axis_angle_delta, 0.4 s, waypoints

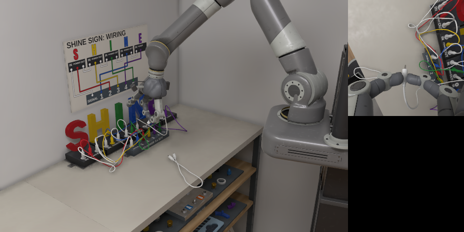R 613 0 207, 14 7 -99, 78 -62 7, 4, tips 0 -17 160, 30 126 156, 0 10 161, -30 124 158. Base. Camera 57 1248 804, 31 -86 -40, -94 -34 -1

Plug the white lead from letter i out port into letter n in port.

position: 2.9 -6.5 1.7; rotation: -0.22 0.41 -0.89 41.5; gripper: 0.0; thumb: 0.0 2.6 -2.0; index: 0.0 0.1 0.0; middle: 0.0 -3.8 -3.3; ring: 0.0 0.3 -0.3
base: 0.0 0.0 0.0
